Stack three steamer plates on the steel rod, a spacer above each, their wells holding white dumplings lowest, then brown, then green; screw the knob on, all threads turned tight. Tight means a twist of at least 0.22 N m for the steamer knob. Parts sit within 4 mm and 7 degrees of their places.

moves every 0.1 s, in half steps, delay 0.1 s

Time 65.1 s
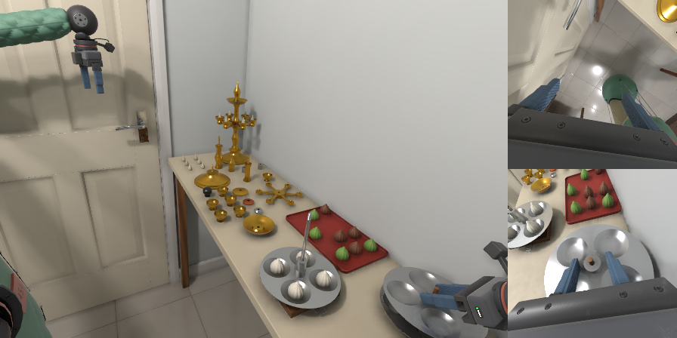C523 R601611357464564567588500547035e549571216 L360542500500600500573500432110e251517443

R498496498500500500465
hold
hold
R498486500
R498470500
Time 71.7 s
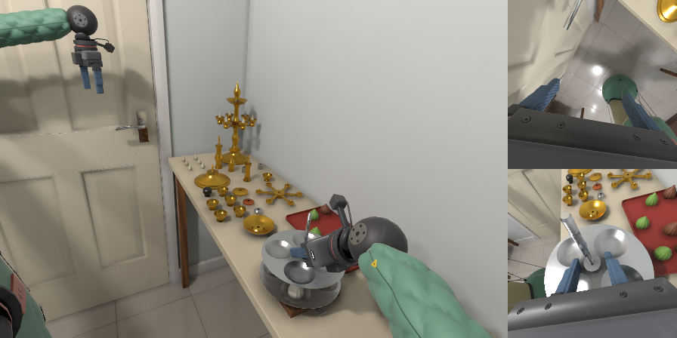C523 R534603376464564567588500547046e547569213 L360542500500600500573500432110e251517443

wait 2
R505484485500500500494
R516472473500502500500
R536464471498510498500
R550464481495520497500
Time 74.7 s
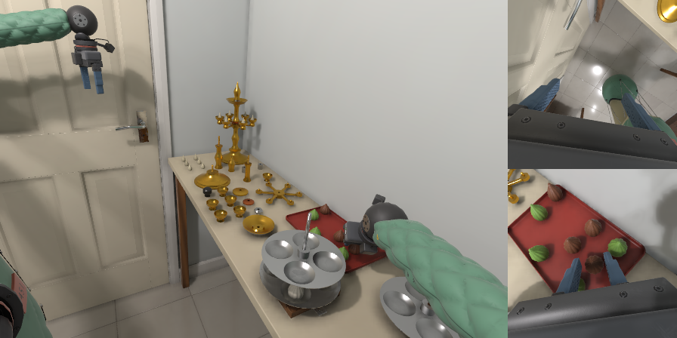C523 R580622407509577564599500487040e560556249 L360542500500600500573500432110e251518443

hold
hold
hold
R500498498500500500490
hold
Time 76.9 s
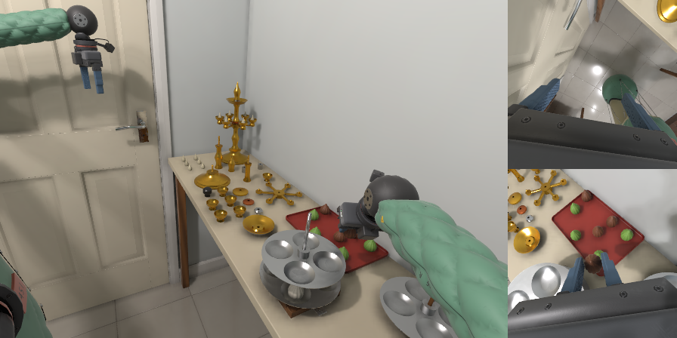C523 R562596388498577564600500503031e551558224 L360542500500600500573500432110e251517443

R435498430500456502500e481538450
R450504444500462502500e486528466
R467510463500472500500
R477524476500480500500
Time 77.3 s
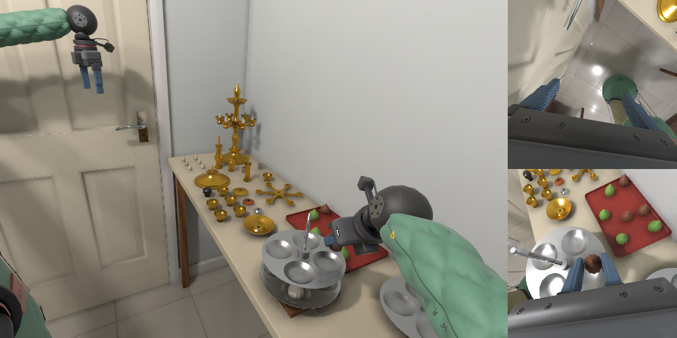C523 R550596375481576561595500531031e547564215 L360542500500600500573500432110e251517443

R485536484500488502500
R492534491
R497522496500498500500
hold
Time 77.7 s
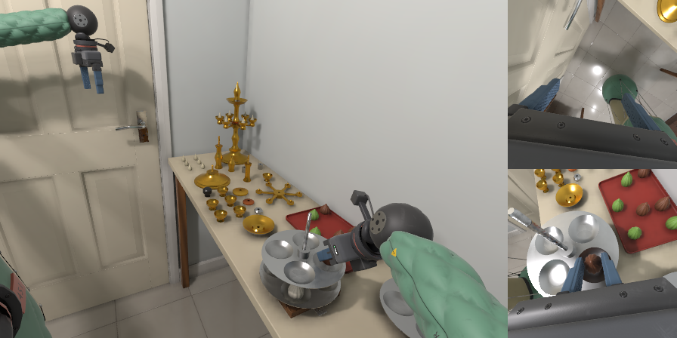C523 R547603372475576560593500538031e547567214 L360542500500600500573500432110e251517444

hold
R500498498
hold
R500498498500500500509
hold
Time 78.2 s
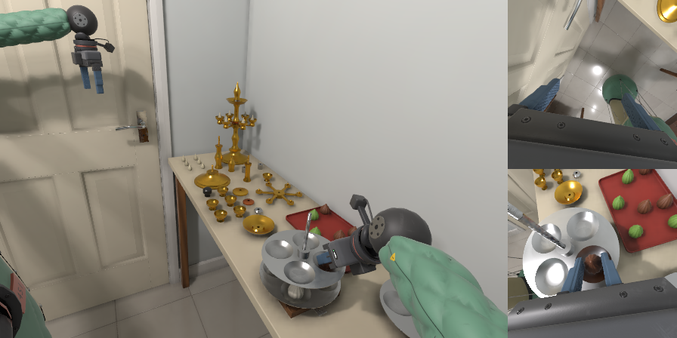C523 R548604372475576560592500538031e547567214 L360542500500600500573500432110e251517444

hold
hold
R500494498
R502484489
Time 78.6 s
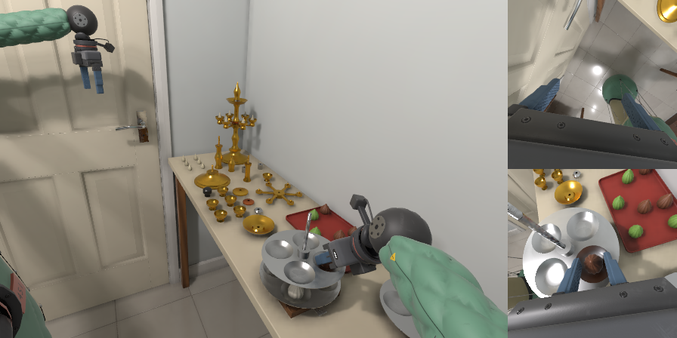C523 R548604372475576560592500538040e547567214 L360542500500600500573500432110e251517444

R507472481
R515460483
R519456495
R520468513
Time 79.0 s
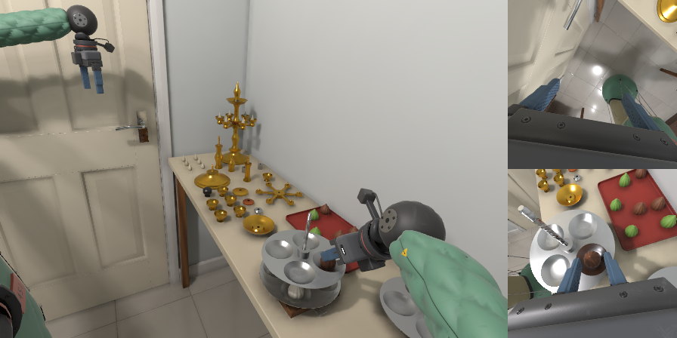C523 R551597369475576560592500538040e546567212 L360542499500600500573500432110e251517443

R517482527e516470536
R518492544
R520494555500498500500
R527502572500496500500
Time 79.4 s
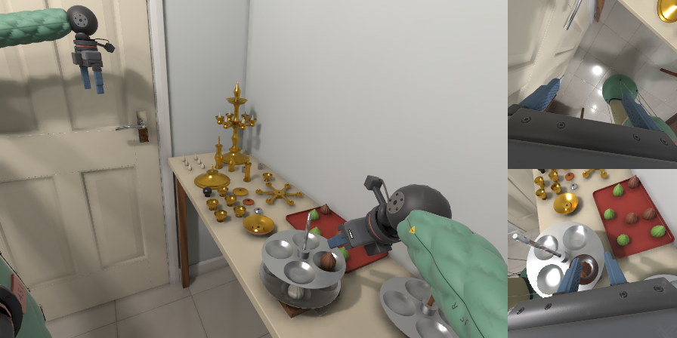C523 R555595378475576559592500539040e550561221 L360542500500600500573500432110e251517443

R534508588500494498500
R536520591500492498500
R536530591502492500500e535478606
R533536586502492500500e530484602
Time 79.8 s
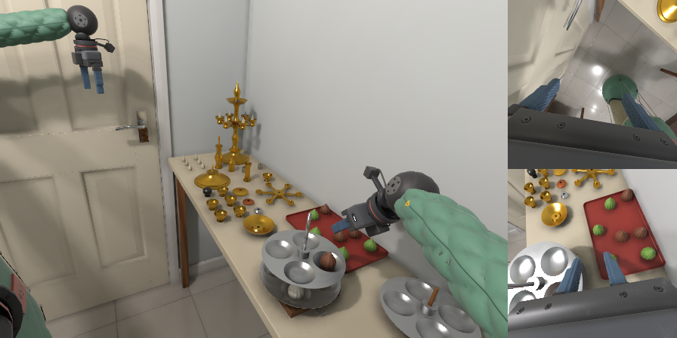C523 R563599398471577558590500544040e558555241 L360542500500600500573500432110e251517443

R532540582500490500500e528496605
R532544578500488500500e524506601
R529546572502488500500
R521536553502492498500
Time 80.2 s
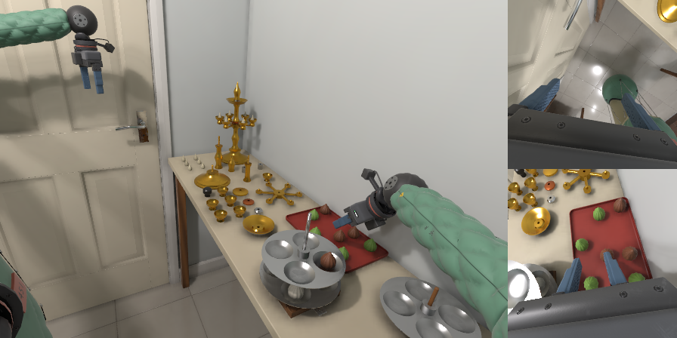C523 R570609415466577555586501552040e562555261 L360542500500600500573500432110e251518443

R512522532502496498500
R504508513
R502500502
R501496496500500500500
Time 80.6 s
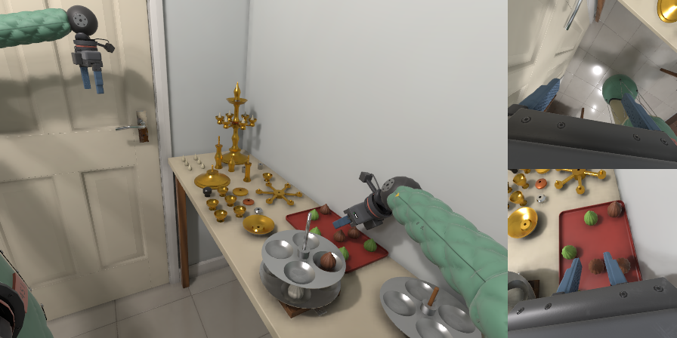C523 R571613420466577555585500553040e563557266 L360542500500600500573500432110e251518443

hold
R500498498
R500500498
R500512498
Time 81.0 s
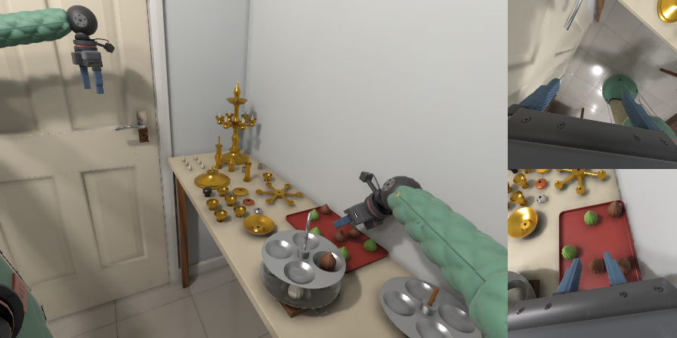C523 R571613420466577554584500554040e564557267 L360542500500600500573500432110e251518443

R500524500
R500536500
R500540498
R499532496e504514513
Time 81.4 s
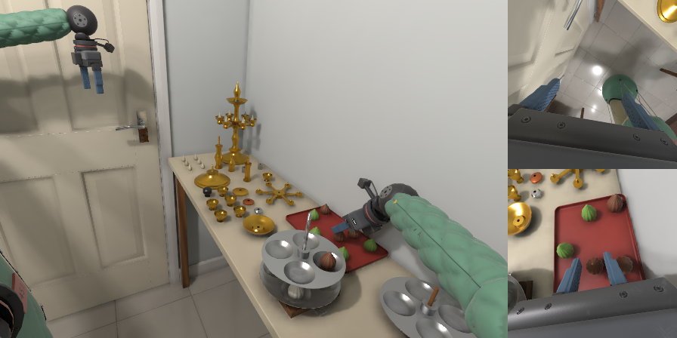C523 R572620420466577554584500554040e564560267 L360542500500600500573500432110e251518443

R499522496e502504514
R500508498e502506512
Re502506512
hold
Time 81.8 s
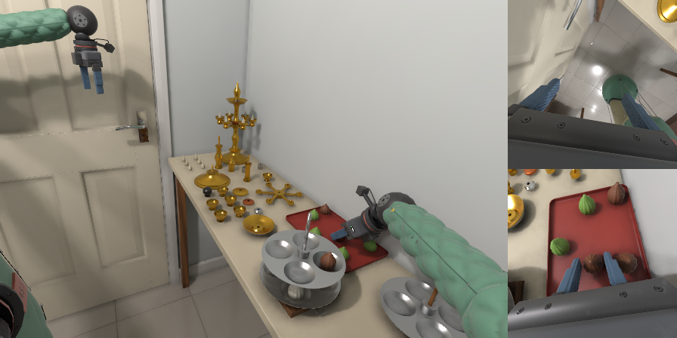C523 R571623420466577554584500553040e564560268 L360542500500600500573500432110e250517443

hold
R500498498500500500491
hold
hold
hold
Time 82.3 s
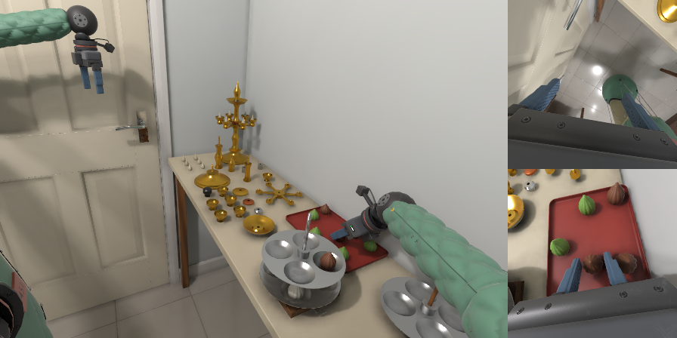C523 R572623420466577554584500553034e564560268 L360542500500600500573500432110e250517443

hold
hold
hold
R499478496
R497458494
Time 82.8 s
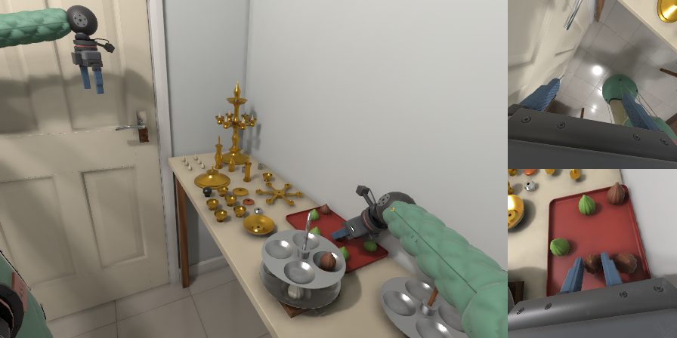C523 R572623420466577554584500554032e564560268 L360542500500600500573500432110e250517443

R488442488500494500500
R476436478500486500500
R459438461500476500500e495486485
R442446445500466500500e496494478
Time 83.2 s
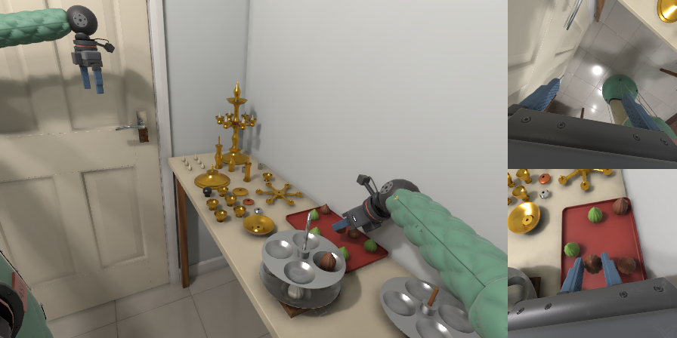C523 R568611417462577552581500559031e563556264 L360542500500600500573500432110e250518443

R430450435500458502500e496498474
R427454430500456502500e496500476
R423456428500456500500e496502478
R423462428500454500500e497502482
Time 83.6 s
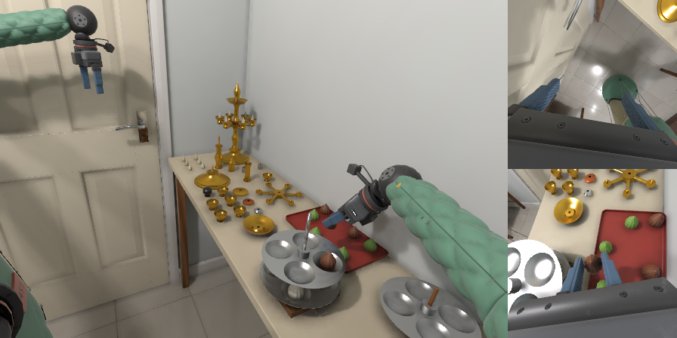C523 R553601403448577538559500580031e562556256 L360542500500600500573500432110e251517443

R429474433500456502500e498502486
R436490438498462502500e498502490
R456514457500474500500
R478536477500486500500
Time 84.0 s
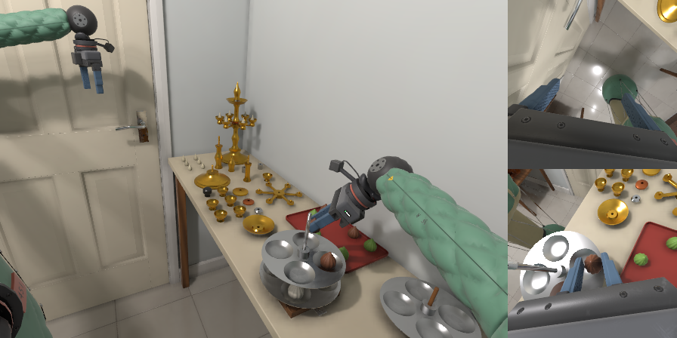C523 R539597390440577522534500594031e561557251 L360542500500600500573500432110e251517443

R492536489
R499524496
R500510498
R498502498
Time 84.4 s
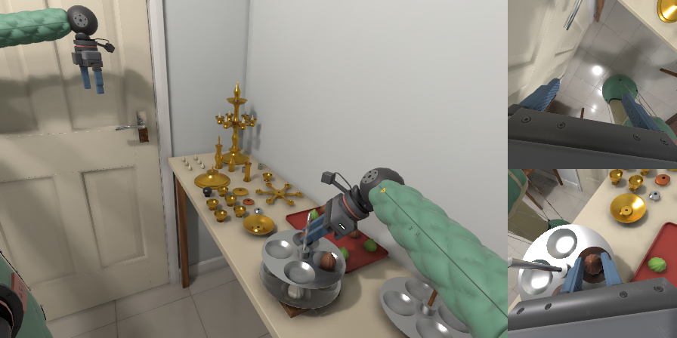C523 R537604389439577520531500595031e561559251 L360542500500600500573500432110e251517443

hold
hold
R500498498500500500509
hold
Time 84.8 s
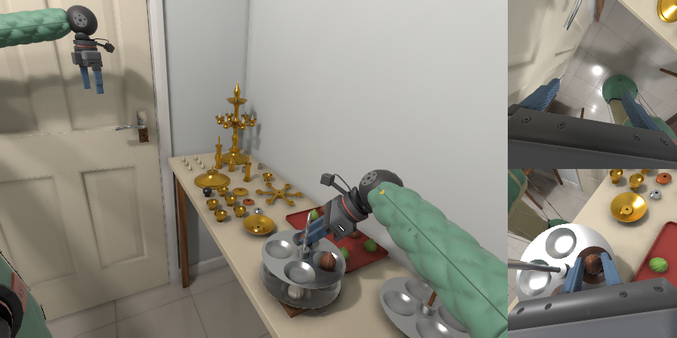C523 R537604389439577520531500595031e561559251 L360542500500600500573500432110e251517443

hold
hold
R501494496
R511482494
R523472494500502500500
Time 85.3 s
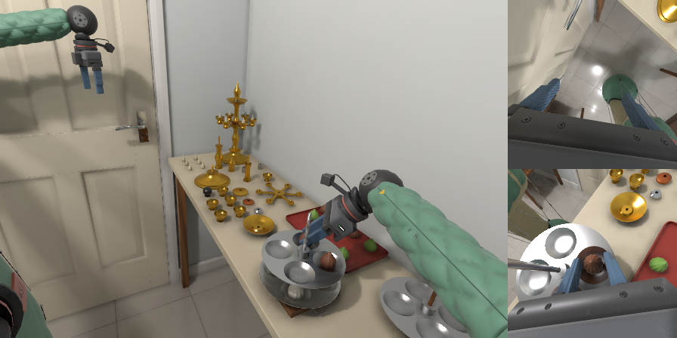C523 R537604388439577520531500595040e561559251 L360542500500600500573500432110e251517443

R541470505500520500500
R554478521500540500500e497490492
R562494540500560500500e496492490
R564508554500576500500e497494492
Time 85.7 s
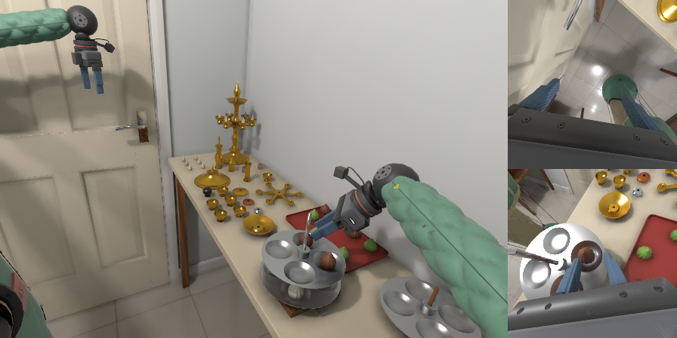C523 R547599392444577532549500587040e560557248 L360542500500600500573500432110e251517443

R566520562502584500500e497492496
R566522564502586500500e499484506
R563522558502584498500e499472518
R560522554500580498500e500460533
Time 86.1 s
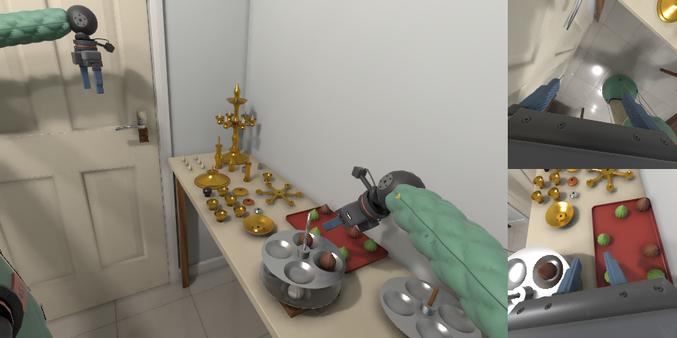C523 R561603405472577558590501543040e559554248 L360542500500600500573500432110e251517443

R555518549500574500500
R552516544502568500500
R550516540502564498500
R549518538500564498500e506472568
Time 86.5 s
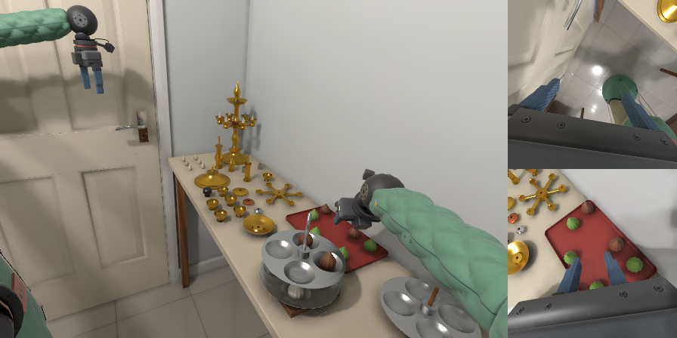C523 R573608415505577564600501492040e559544257 L360542500500600500573500432110e251517443

R547518536500564498500e515510573
R546518533500562498500e520540570
R539514526502552498500e517540562
R527508518502538500500e511522549
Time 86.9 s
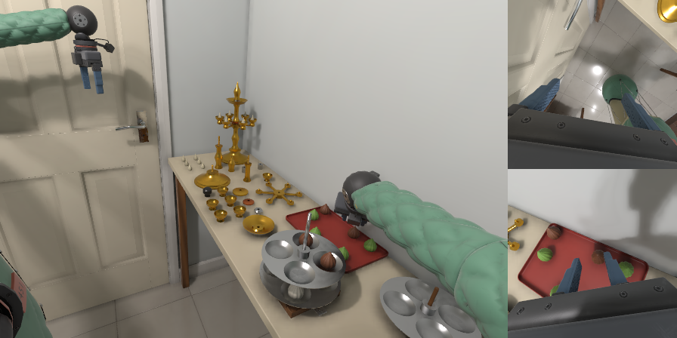C523 R583612423533577555586500449040e562548269 L360542500500600500573500432110e251517443

R512500508
R502498502500506500500
hold
R499498496
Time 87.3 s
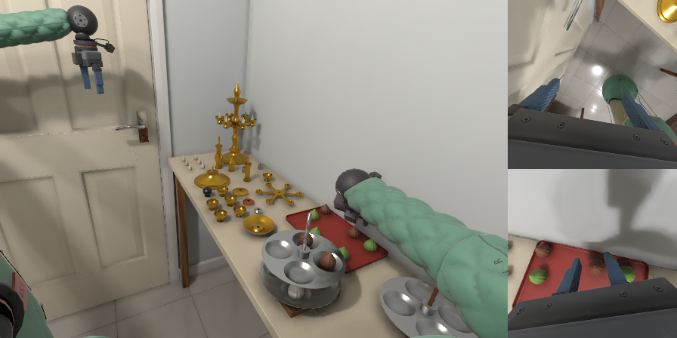C523 R586613425539577551579501439040e562549272 L360542500500600500573500432110e250518443

R499502496
R499514496
R499528496
R500536498
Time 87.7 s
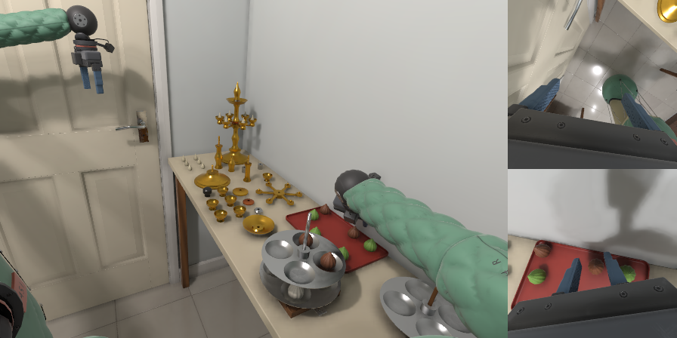C523 R586615425539577551579500439040e563550272 L360542500500600500573500432110e251517443

R500538498e503512520
R498532498e503510516
R499518496
R499508496
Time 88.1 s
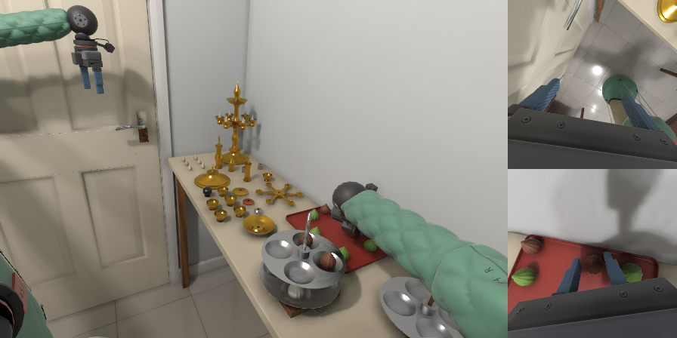C523 R586623425539577551579500439040e563553273 L360542500500600500573500432110e251518443

hold
hold
R500498498500500500490
hold
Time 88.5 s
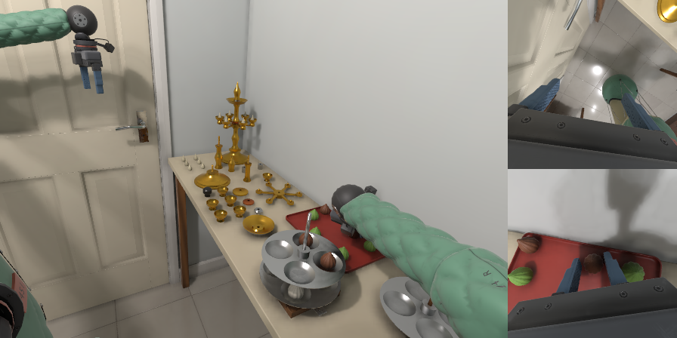C523 R586623425539577551579500439040e563553273 L360542500500600500573500432110e251518443

hold
hold
hold
hold
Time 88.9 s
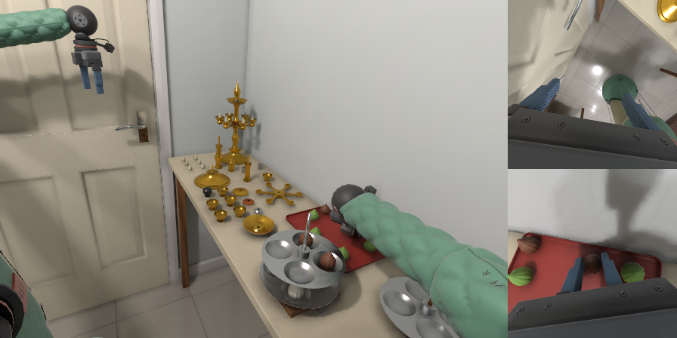C523 R586623425539577551579500439031e563553273 L360542500500600500573500432110e251518443

R501478496
R499456494500498500500
R493436483500492498500
R485430470500484500500e492478467
R478436455500474500500
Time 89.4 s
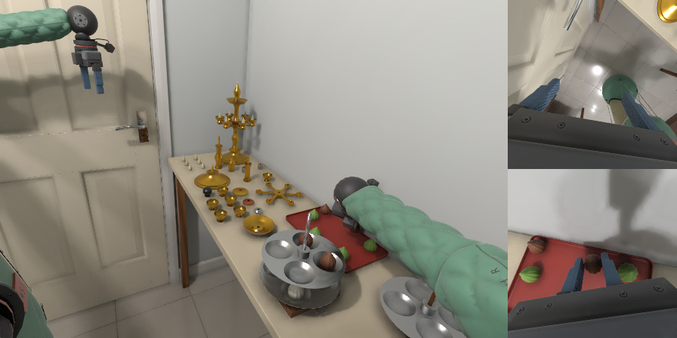C523 R585614423538577552582500442031e562549268 L360542500500600500573500432110e251518443

R474446446500468500500
R475466450500472500500
R479476461500476502500
R471472452500470502500
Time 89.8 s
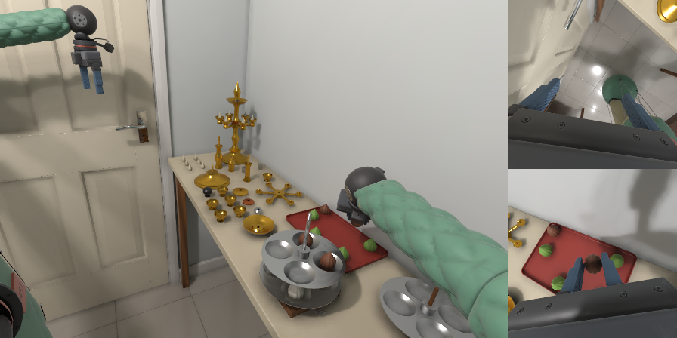C523 R579604413526577559592499460031e560551254 L360542499500600500573500432110e251517443

R462464434500460500500e485518427
R447460418500450500500e481526414
R436462412500444500500e480534418
R427466409500438502500e478538423
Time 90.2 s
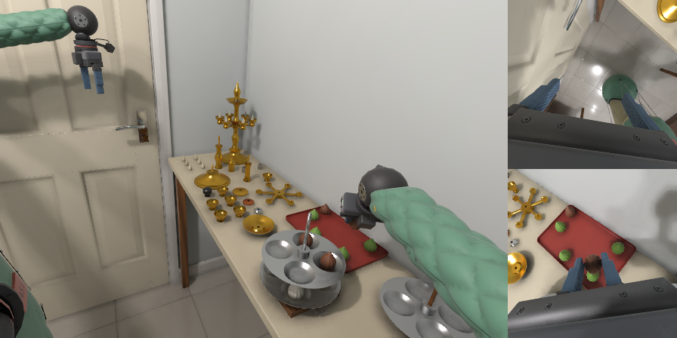C523 R570597399507577564600499490031e556556235 L360542500500600500573500432110e251517443

R422472412500436502500e478534435
R416478415500436502500e481530447
R411484418500436500500e483524458
R407490423498436500500e488522468
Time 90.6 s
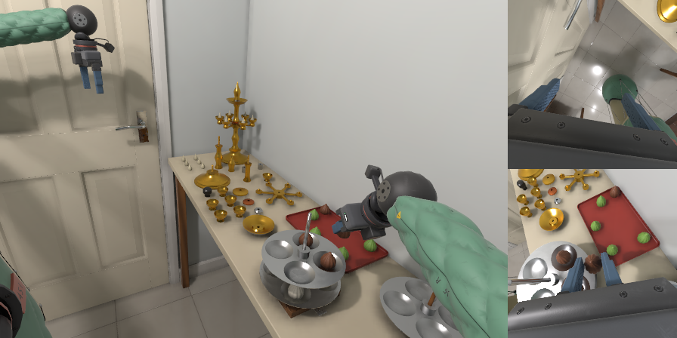C523 R554592381478576561594499535031e551563221 L360542500500600500573500432110e251517443

R410496428498440500500e490514475
R432500445498454502500
R451502462498468502500
R454512469498472500500
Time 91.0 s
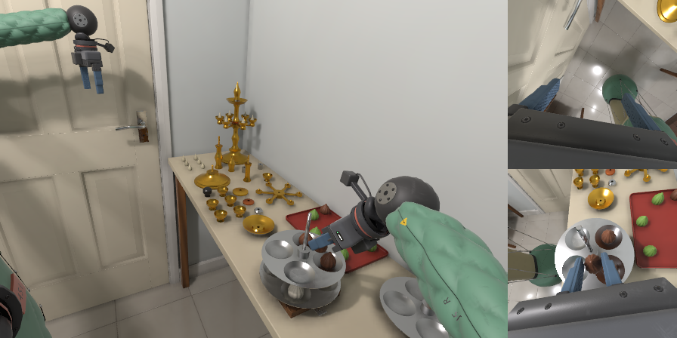C523 R537591368457576548574499567031e548566217 L360542500500600500573500432110e251517443

R454528467500472500500
R467542475500480500500
R483550487498490500500
R495542495
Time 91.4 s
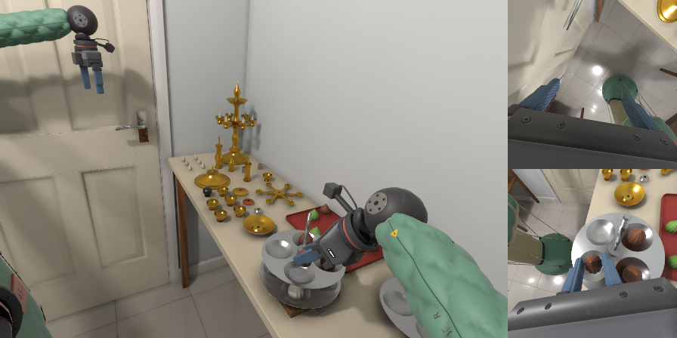C523 R529599362450577540562499579031e548569215 L360542500500600500573500432110e251517443

R499528496
R500512498
hold
hold
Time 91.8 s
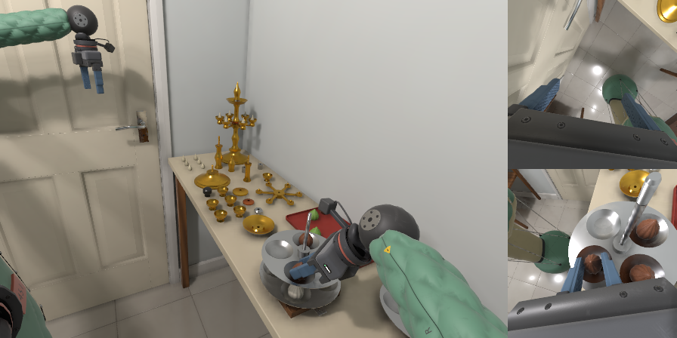C523 R529604362449577539561500579031e548570215 L360542500500600500573500432110e251517443

hold
R498498498500500500509
hold
hold
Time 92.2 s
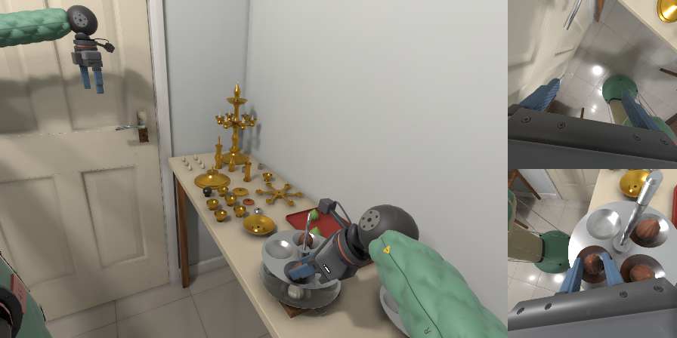C523 R529604362449577539561500579040e548570215 L360542500500600500573500432110e251517443

hold
R505490495
R514474487
R529460489502506500500
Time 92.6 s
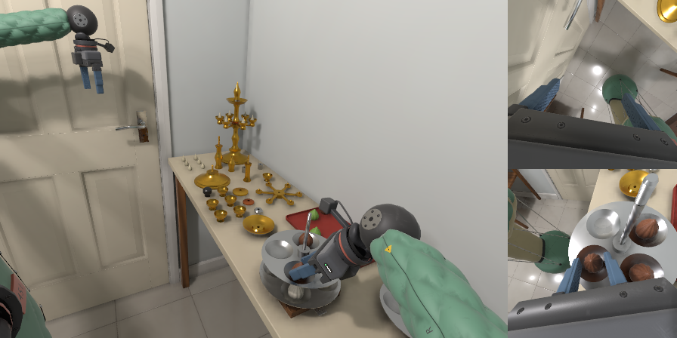C523 R531602361449577539561500579040e548570214 L360542500500600500573500432110e251517443

R543452505502516500500
R546458518500522500500e506484513
R535474526500524500500e507480517
R533484539500530500500
